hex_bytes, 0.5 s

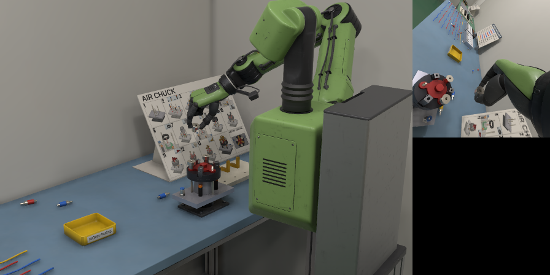R -31 542 1706, -32 92 24, -89 -20 -40, 10, tips 15 29 124, 15 64 125, 7 45 63, -10 43 55. Base. Camera 778, 0 32 95, 100 0 0

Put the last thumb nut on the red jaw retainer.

BB278B90E9A1B21681FFF800800800800800800800800800800800800800800800
